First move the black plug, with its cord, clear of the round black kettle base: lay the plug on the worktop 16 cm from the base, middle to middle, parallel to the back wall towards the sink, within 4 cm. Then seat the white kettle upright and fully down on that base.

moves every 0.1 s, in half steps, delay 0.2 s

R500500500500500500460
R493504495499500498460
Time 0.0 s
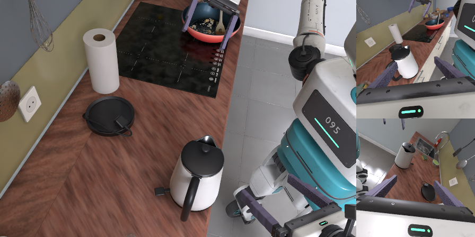C551 R531641448470555422407465511128e627613501 L566655329464545582593507537128e634682254

R483512486495500494460
R465526475489500488500
R446540462487500482460
R434548454484502479468
R428554451484504479500
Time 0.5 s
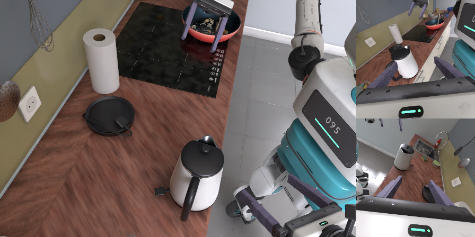C551 R526645444474552419405472513087e621614502 L566655329464545582593507537128e634682254

R425556454487506479500
R425560457490508482500
R425562460494510484500
R425564460495514486500
R425568462499516487500
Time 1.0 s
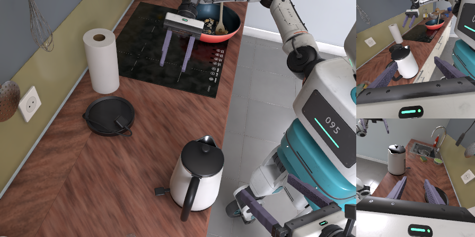C551 R506661432480546414402493519062e596625504 L566655329464545582593507537128e634682254

R423570466504518489500
R424572471508520491500
R424574474512522492500
R425574478514524495500
R432574483519524497500
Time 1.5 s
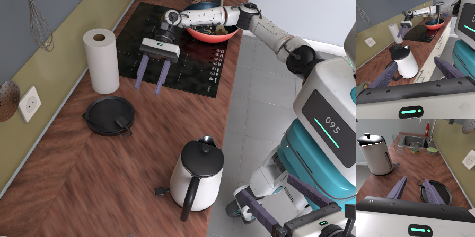C551 R485681422473551418406504534062e577647499 L566655329464545582593507537128e634682254

R445560489517522498500
R462540493514516501500
R480520499508508501500
R493506501
hold
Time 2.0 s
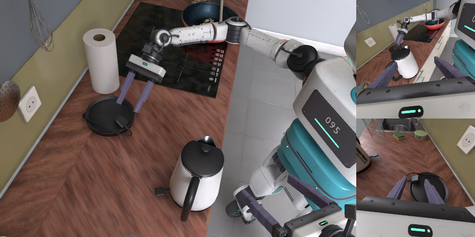C551 R471696418461562432413501550062e567658491 L566655329464545582593507537128e634682254

hold
R497508497
R493520492
R488534484
R486542478
R487540476
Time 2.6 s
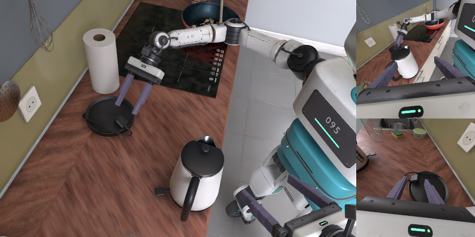C551 R469699418461562432414501550062e566660490 L566655329464545582593507537128e634682254

R489534481
R491524487
R494514490
hold
R500502500
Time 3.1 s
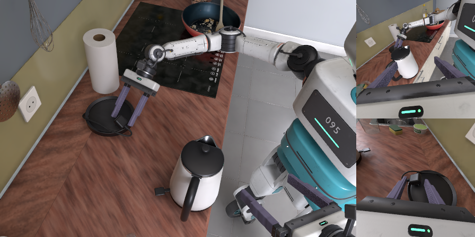C551 R466708412461562432414501550062e563665485 L566655329464545582593507537128e634682254

hold
R500500500
R500500500500500500460
R500500500500500500460
R500500500500500500460
R500500500500500500460
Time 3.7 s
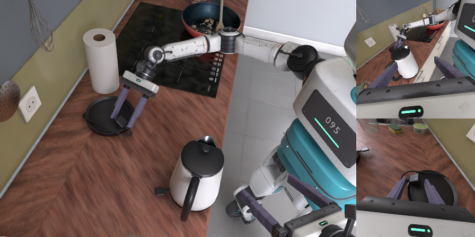C551 R466709412461562432414500550062e562666485 L566655329464545582593507537128e634682254

R500498500500500500490
R499490498500500500490
R496478495500504500490
R489462491500510500500
R484452485501514502500
